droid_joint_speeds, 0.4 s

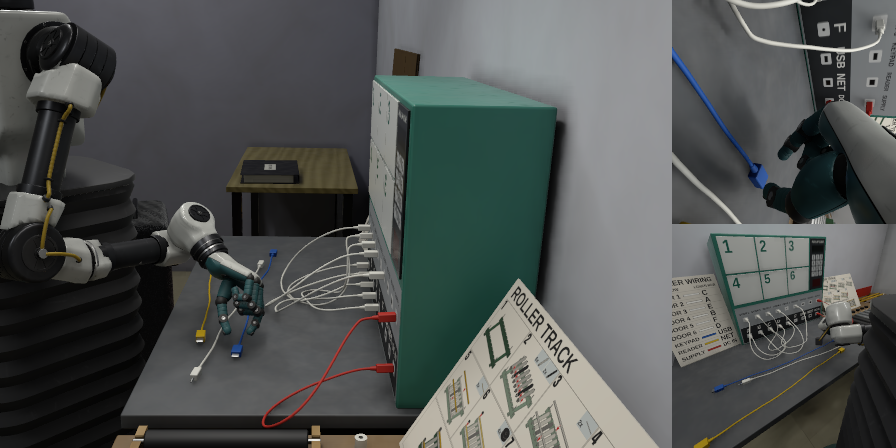R joints -32 11 116 -43 -88 41, 156 -419 860, -48 -45 -76, 69 -73 0, 15, tips 15 26 124, 15 68 125, 7 44 74, -10 40 66, -21 39 59. Torso joints 432. Base. Camera -534 -1291 1386, 70 65 -28, 68 -73 2

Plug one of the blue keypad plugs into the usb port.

[-0.08, 0.07, -0.15, 0.05, 0.12, 0.20, 0.84, 0.000, 0.000, 0.000, 0.000, 0.000, 0.000, 0.000, 0.000, 0.000, 0.000, 0.000, 0.000, 0.000, 0.000, 0.000, 0.000, 0.000, 0.000, 0.000]
